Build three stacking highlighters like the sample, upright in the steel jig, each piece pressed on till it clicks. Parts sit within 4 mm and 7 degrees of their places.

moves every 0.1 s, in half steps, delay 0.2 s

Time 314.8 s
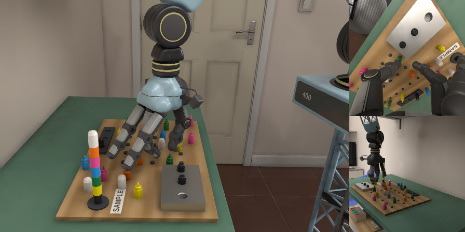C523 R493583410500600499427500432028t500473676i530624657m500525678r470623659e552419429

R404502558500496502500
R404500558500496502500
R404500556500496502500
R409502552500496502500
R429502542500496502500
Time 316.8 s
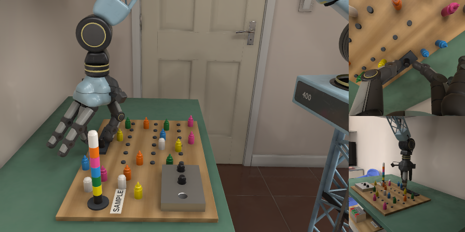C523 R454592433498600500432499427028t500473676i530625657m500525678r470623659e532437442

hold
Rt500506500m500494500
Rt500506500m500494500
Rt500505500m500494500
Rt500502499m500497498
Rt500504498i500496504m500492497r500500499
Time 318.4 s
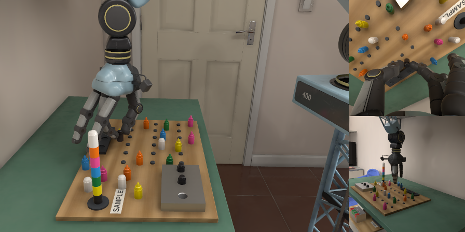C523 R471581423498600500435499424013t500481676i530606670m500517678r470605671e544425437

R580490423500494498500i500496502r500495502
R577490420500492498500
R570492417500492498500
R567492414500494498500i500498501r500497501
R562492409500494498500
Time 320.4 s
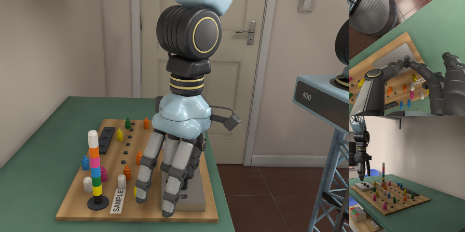C523 R508585377501600501445502416013t500481676i530598676m500517678r470595676e557417412

R500518500
R500512500
hold
hold
hold
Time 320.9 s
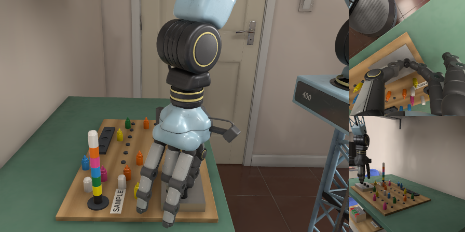C523 R508589377501600501445501416013t500481676i530598676m500517678r470595676e554419410

R500504500
R500508500t500506498m500492497
R500508500t500502499m500497499
Rt500499500m500501500
hold
Rt500499500m500501500
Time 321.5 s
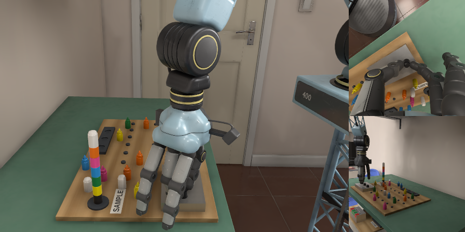C523 R508590377501600501445501416014t500480676i530598676m500517678r470595676e553420409

Rt500499500
Rt500497500m500503500
Rt500493500i500509495m500506500r500510495
Rt500495500i500516491r500517491
Ri500520487r500517491
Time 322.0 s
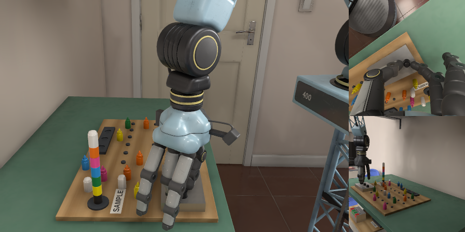C523 R508590377501600501445501416019t500478676i530598676m500520678r470595676e553420409

Ri500517488r500516489
Ri500510491r500514489
R500498502i500509492r500511491
R498486502i500505496
R492472502500498500500i500505496r500504497
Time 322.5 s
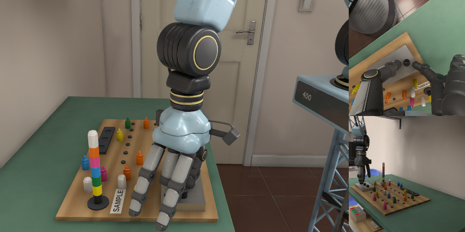C523 R508590377501600501445501416028t500474676i530618662m500525678r470619661e553420410

R475468506498490502500i500505496
R455476510498482502500
R437488514498474500500i500502498e474512540
R430496515496470501500
R430500517496470501500
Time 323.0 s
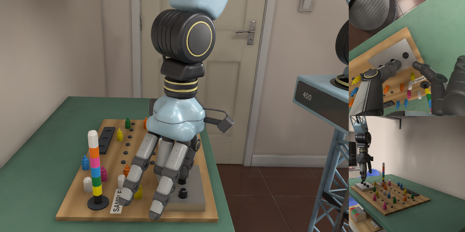C523 R503584378500600500451500413028t500474676i530624658m500525678r470625657e555418413

R437500514497472503500
R451500511498480502500
R467500507498486502500
R482500504
R494500501
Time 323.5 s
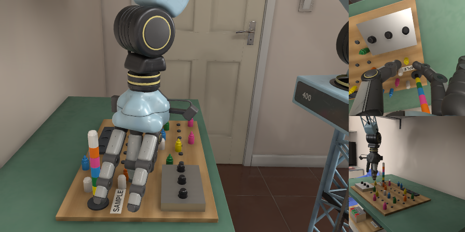C523 R487584382499600498474498403028t500474676i530625657m500525678r470625657e546423423

R500500500500500500500
hold
R502502500
R502516500
R502530500
R500540500
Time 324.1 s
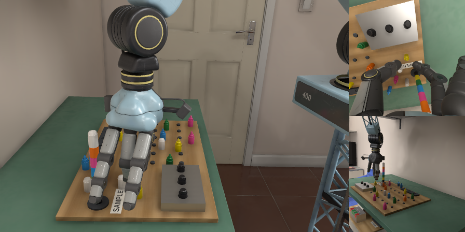C523 R485584382499600498477497403028t500474676i530625657m500525678r470625657e545424424

R500542500t500502500m500497500
R500534500t500506500m500494500
R500524500
Rt500506500m500494500
Rt500506500m500494500
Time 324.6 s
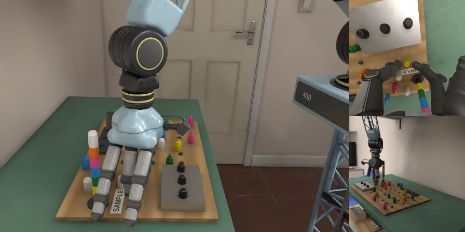C523 R485594382499600498477497403022t500476676i530625657m500521678r470625657e539430421

Rt500503499i500499501m500495498r500499501
Rt500505498i500495504m500491496r500494505
Rt500507496i500493506m500487494r500493506
R500498500i500493506m500488496r500492506
R504482499t500508497i500492506m500488496r500492506
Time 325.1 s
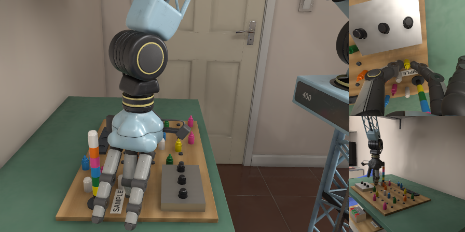C523 R485594382499600498477497403014t500480676i530624658m500518678r470623658e539430421

R514464497500504500500i500492506r500492506
R543452493500514500500i500492506r500492505
R572452484500524500500i500492505r500492505
R590462480500528500500i500492505r500492505
R590472482500528500500i500493504r500492505
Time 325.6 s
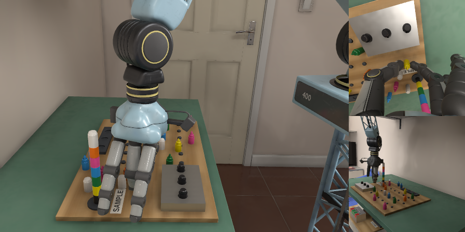C523 R491587381499600497471497404013t500481675i530611668m500517678r470610668e548422420

R569488487498522498500i500493504r500492505
R545500490500514498500i500494503r500492504
R520506496
Ri500496502
Ri500496502r500497501
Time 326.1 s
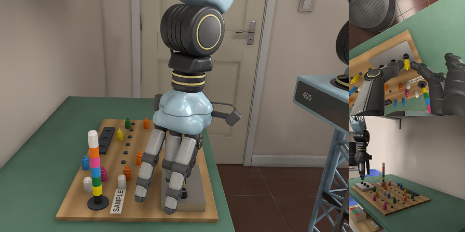C523 R508583377498600497453497412013t500481675i530600674m500517678r470598675e559416415

hold
R500502500t500509497m500486494r500499500
R500504500498500500500t500513495i500499500m500479491r500501499
R500508500496500501500t500514495m500478491r500501500
R500512500496500501500i500499500
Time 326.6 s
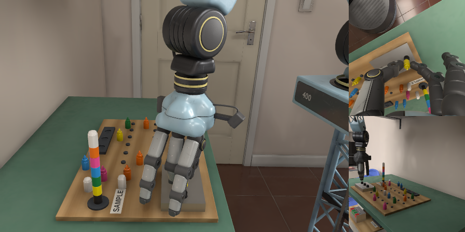C523 R509583377498600497453497412013t500481675i530596676m500517678r470594676e558416416

R500514500
R500512500
R500508502
hold
hold
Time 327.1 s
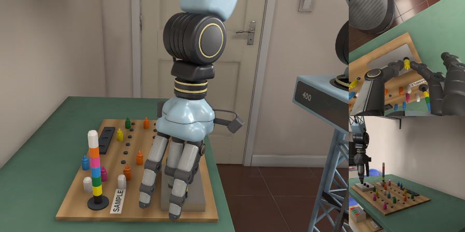C523 R509586377498600495453495412012t500481675i530595676m500517678r470596676e556417416

hold
R500506500t500522490i500503499m500466482r500502499
R500512500t500531483m500453470
R500516500t500532483i500501500m500453469r500501499
R500518500i500499500m500452469r500499500
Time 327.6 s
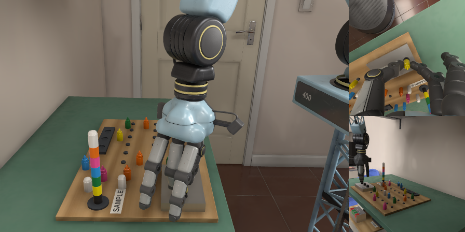C523 R509587377498600495453495412011t500482675i530596676m500516678r470596676e555418415

Ri500498501
Rr500499501
hold
hold
R500506500
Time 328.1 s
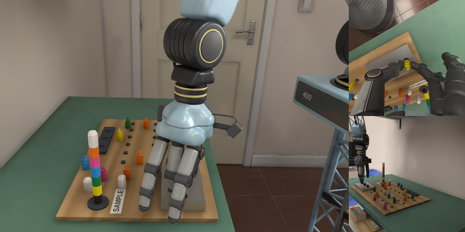C523 R508588377497600495453494412010t500483674i530596676m500517677r470596676e555418415

R500500500t500524489i500499500m500462480r500499500
R500500500t500508497i500499500m500486495r500500499
Rt500499500i500501500m500499500r500501500
Ri500501500m500500499r500501500
Rm500500499
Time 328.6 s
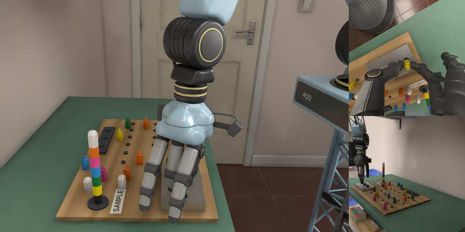C523 R508587377498600495453495412011t500482675i530594676m500517678r470594676e555418415

Rt500500499
Rt500498500m500502500
Rt500494500i500509495m500505500r500509495
Rt500492501i500517490m500506501r500517490
Ri500517490r500521487
R500496500t500497501i500516489m500502500r500516489
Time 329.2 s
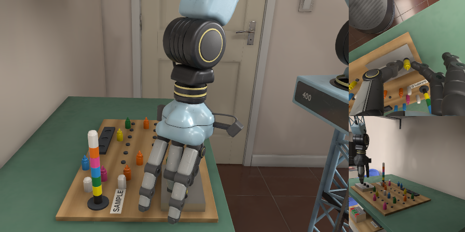C523 R508588377498600495453495412021t500478675i530600674m500522678r470600674e555418415

R500476500i500514490r500513490
R501454504i500511492
R498438517r500506495
R493438532i500502498
R484462557i500501499
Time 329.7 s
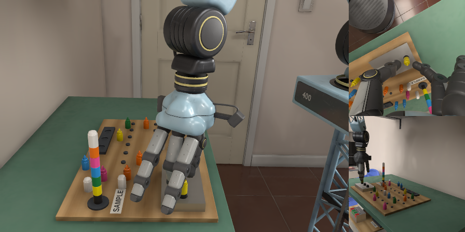C523 R508580379497600495453495412028t500473676i530624658m500525678r470623658e561414419

R476488577500498500500i500502498
R467508593502496500500i500504497
R462512598
R458514599502498500500i500502498
R454514598502498500500
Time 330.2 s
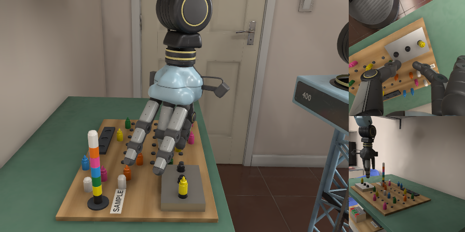C523 R502576398498600496455495411028t500473676i530624658m500525678r470624657e563412430

R447514593502496500500
R444514590
R439514589502498500500
R437514585502498500500
R432514582502496502500
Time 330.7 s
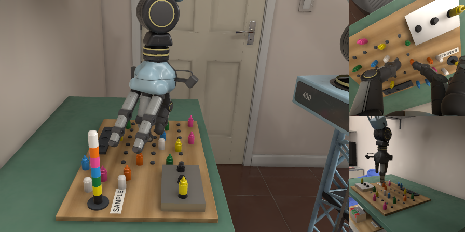C523 R488579423499600496457496410028t500473676i530625657m500525678r470624657e556418443

R427514579502496502500
R426514573
R428514565502498500500
R443510549
R462506533500498502500
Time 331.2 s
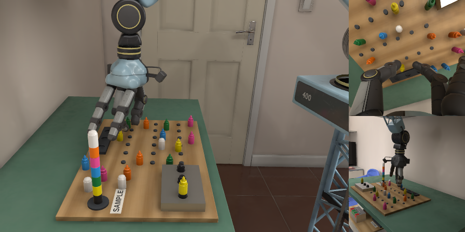C523 R470583443500600497459498409028t500473676i530625657m500525678r470624657e545427454

R481502516
hold
hold
hold
hold
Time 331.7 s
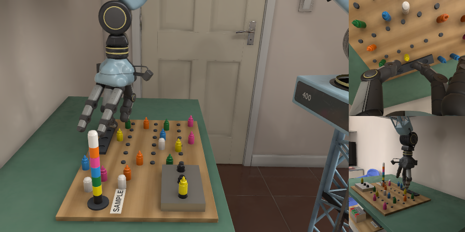C523 R464584448499600497460497408028t500473676i530625657m500525678r470624657e543430456

hold
R500514498
R500530498
R500542500
R500542500t500502500m500499500
R502534500t500505500m500495500
